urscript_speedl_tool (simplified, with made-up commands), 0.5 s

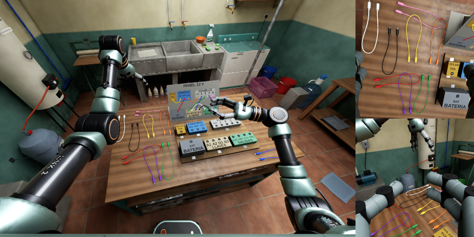R 156 385 415, -95 4 31, 31 0 95, 31, tips 0 -24 145, 12 23 146, -12 23 146. L -243 407 592, 0 96 28, 95 -9 29, 126, tips 0 75 145, 12 -73 146, -12 -73 146. Base. Head 0 48. Camera 825, 0 75 67, 100 0 0

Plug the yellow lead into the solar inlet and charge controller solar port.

right: speedl(in_tool([0.001, -0.002, -0.007, 0.00, 0.00, 0.00]), a=5)
right: rq_move(192)
right: set_thumb([0.000, 0.000, 0.000])
right: set_index([0.000, 0.000, 0.000])
right: set_middle([0.000, 0.000, 0.000])
left: speedl(in_tool([-0.005, 0.005, -0.005, 0.00, 0.00, 0.00]), a=5)
left: rq_move(0)
left: set_thumb([0.000, 0.000, 0.000])
left: set_index([0.000, 0.000, 0.000])
left: set_middle([0.000, 0.000, 0.000])
set_base([0.012, 0.025, -0.060])
set_head([0.00, 0.00])
